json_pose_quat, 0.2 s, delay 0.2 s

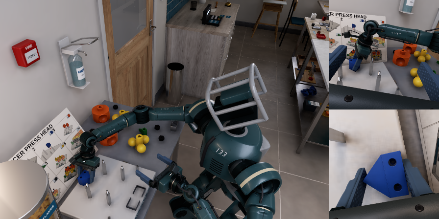R 652 -213 58, 22 26 -94, 76 -65 0, 54. L 400 -3 301, 48 -87 -7, -87 -48 -7, 110. Base. Camera 600 594 1078, -30 -72 -62, -93 36 4
{"right": {"position": [0.652, -0.213, 0.058], "rotation": [0.074, -0.893, -0.414, -0.159], "gripper": 0.054}, "left": {"position": [0.400, -0.003, 0.301], "rotation": [0.324, 0.616, -0.394, 0.600], "gripper": 0.110}, "base": [0.000, 0.000, 0.000]}

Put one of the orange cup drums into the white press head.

{"right": {"position": [0.652, -0.212, 0.061], "gripper": 0.068}}
